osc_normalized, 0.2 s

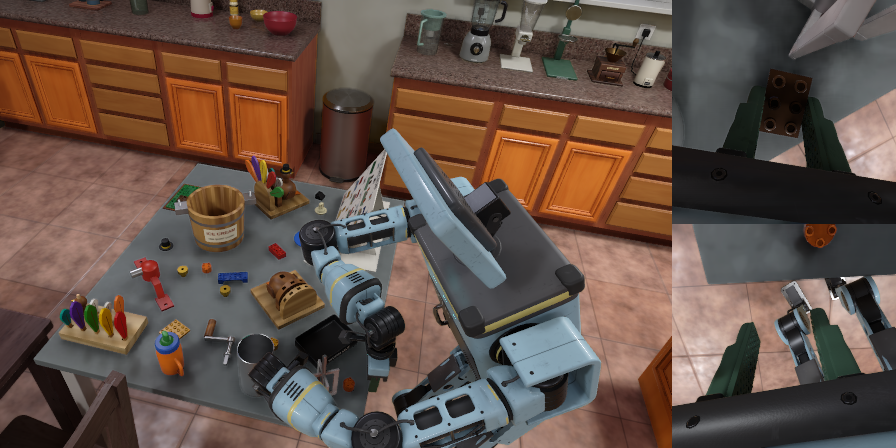R 299 27 124, 1 -1 -100, -27 -96 0, 43. L 493 1 22, -32 -13 -94, -38 93 0, 31. Base. Camera 620 692 1202, -21 -75 -63, -97 22 7

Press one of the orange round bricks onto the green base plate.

[0.005, -0.022, -0.009, 0.000, -0.014, 0.014, 0.22, 0.000, 0.000, 0.032, 0.000, 0.000, 0.000, 0.99, 0.000, 0.000, 0.000]
